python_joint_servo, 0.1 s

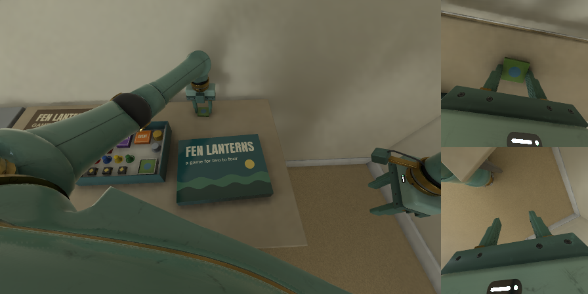R joints 29 44 -21 124 162 164 58, 385 -292 132, 1 -1 -100, 100 1 1, 60. L joints 60 20 -39 46 77 -107 65, 596 291 17, -2 -1 -100, 35 -94 1, 49. Torso joints 343. Base. Camera 128 25 564, 49 20 -85, 37 -93 0
right.servo_j([0.506, 0.768, -0.367, 2.158, 2.821, 2.861, 1.008])
right.gripper.move(0.060)
left.servo_j([1.041, 0.343, -0.682, 0.795, 1.336, -1.871, 1.139])
left.gripper.move(0.049)
torso.move(0.343)
base.move(0.000, 0.000, 0.000)

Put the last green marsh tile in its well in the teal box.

right.servo_j([0.505, 0.769, -0.366, 2.161, 2.821, 2.862, 1.008])
left.servo_j([1.010, 0.404, -0.653, 0.982, 1.428, -2.029, 1.282])
left.gripper.move(0.039)
